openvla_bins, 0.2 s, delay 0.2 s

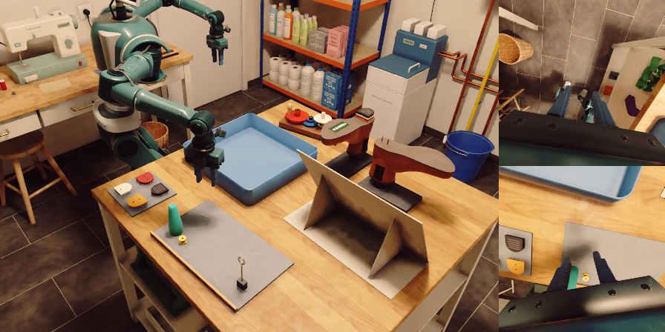R -136 45 1335, 0 80 60, 93 22 -28, 41. L -154 -515 2069, 0 80 60, 66 45 -60, 38. Base. Camera 985, 0 -80 -60

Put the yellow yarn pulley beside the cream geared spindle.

110 148 102 128 109 114 96 128 128 128 128 128 128 88 128 128 128
